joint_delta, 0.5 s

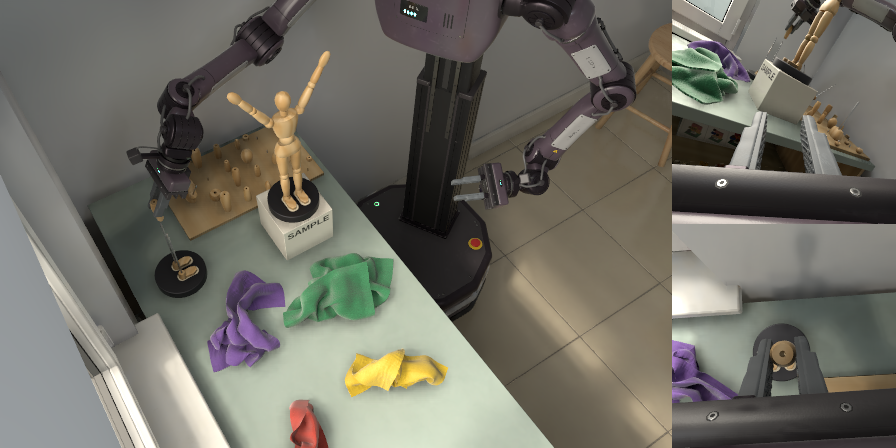R joints 36 29 -10 69 -49 -68 -102, 671 -394 1009, 43 -25 -87, -49 -87 0, 18. L joints -22 39 -65 66 56 66 -109, 192 150 843, 64 -76 12, -72 -54 43, 30. Torso joints 863. Base. Camera 1274 391 2207, -51 -28 -82, -46 89 -2

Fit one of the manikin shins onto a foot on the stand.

R493502482478551530467492 L500498501497500502501500 T501
